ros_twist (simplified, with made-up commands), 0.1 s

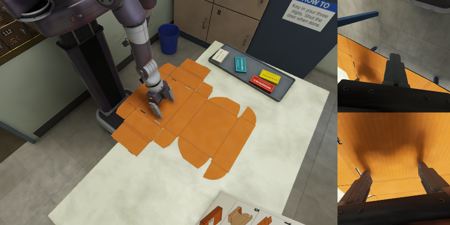R 473 -47 826, 34 3 -94, -9 100 0, 94. L 250 42 834, 25 -41 -88, 0 91 -42, 0. Base. Camera 758 -379 1519, -32 39 -86, 79 61 -1

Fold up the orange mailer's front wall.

right_twist: {linear: {x: 0.001, y: -0.007, z: -0.029}, angular: {x: 0.00, y: 0.00, z: 0.00}}
right_gripper: {position: 0.094}
left_twist: {linear: {x: 0.071, y: 0.002, z: -0.187}, angular: {x: -0.02, y: -0.36, z: 0.18}}
left_gripper: {position: 0.000}
cmd_vel: {linear: {x: 0.000, y: 0.000}, angular: {z: 0.00}}
